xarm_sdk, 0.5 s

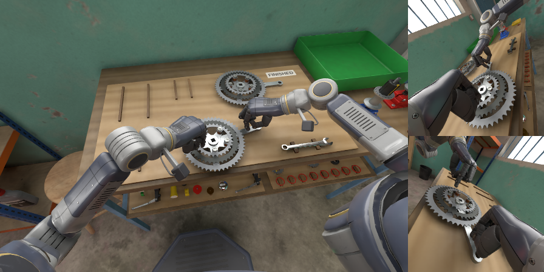R 455 -206 30, 4 34 -94, 37 87 33, 0, tips 21 44 81, 20 36 118, 6 44 74, -10 40 66, -23 39 60. L 390 -49 68, 14 -31 -94, -62 72 -33, 0, tips 21 -44 80, 18 -45 124, 6 -44 74, -10 -40 67, -22 -39 60. Base. Camera 100 -11 537, 55 -8 -83, -15 -99 0
right.set_servo_cartesian([455.3, -205.9, 29.8, 160.6, -5.3, 158.7])
right.set_gripper_position(0)
right.move_thumb(21.0, 43.8, 80.6)
right.move_index(19.6, 36.2, 117.8)
right.move_middle(6.2, 43.7, 74.3)
right.move_ring(-10.4, 40.2, 66.5)
right.move_little(-22.6, 39.0, 60.1)
left.set_servo_cartesian([389.7, -48.8, 67.5, -160.7, -5.2, -141.1])
left.set_gripper_position(0)
left.move_thumb(20.7, -43.9, 80.3)
left.move_index(17.8, -45.2, 123.6)
left.move_middle(5.7, -43.8, 74.2)
left.move_ring(-10.2, -39.8, 66.6)
left.move_little(-22.3, -39.0, 59.8)
base.move(0.0, 0.0, 0.0)

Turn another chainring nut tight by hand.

right.set_servo_cartesian([457.1, -205.8, 20.2, 160.7, -5.1, 158.7])
right.move_thumb(21.0, 43.9, 80.7)
right.move_index(16.6, 47.8, 123.8)
right.move_middle(6.2, 43.7, 74.7)
right.move_ring(-10.4, 39.9, 66.5)
right.move_little(-22.3, 39.0, 60.4)
left.set_servo_cartesian([365.5, -69.7, 65.6, -160.7, -5.2, -141.1])
left.move_thumb(21.1, -44.5, 80.9)
left.move_index(17.7, -46.4, 123.6)
left.move_middle(5.7, -43.8, 74.1)
left.move_ring(-10.2, -39.8, 66.5)
left.move_little(-22.3, -38.4, 60.2)
base.move(-0.1, -0.1, 0.0)
